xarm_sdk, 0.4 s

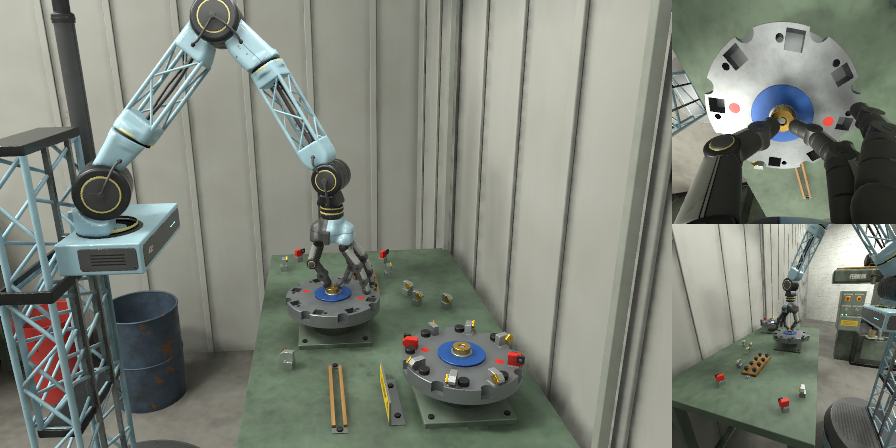R 626 -8 1001, -1 0 -100, 97 -26 -1, 11, tips 0 -18 176, 30 95 176, 0 17 178, -30 95 176. Base. Camera 631 -1371 1595, 0 95 -31, 100 -1 -3
arm.set_servo_cartesian([626.3, -8.5, 1000.9, -179.5, 0.1, 75.0])
arm.set_gripper_position(62)
arm.move_thumb(0.0, -17.9, 175.9)
arm.move_index(30.3, 94.8, 175.7)
arm.move_middle(0.0, 16.6, 178.1)
arm.move_ring(-30.3, 94.5, 176.1)
base.move(0.0, 0.0, 0.0)

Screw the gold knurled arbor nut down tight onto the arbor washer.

arm.set_servo_cartesian([626.4, -8.2, 998.8, -179.3, -0.2, 72.1])
arm.set_gripper_position(0)
arm.move_thumb(0.0, 13.9, 158.9)
arm.move_index(30.3, 94.4, 175.8)
arm.move_middle(0.0, -30.1, 148.1)
arm.move_ring(-30.3, 95.2, 176.4)
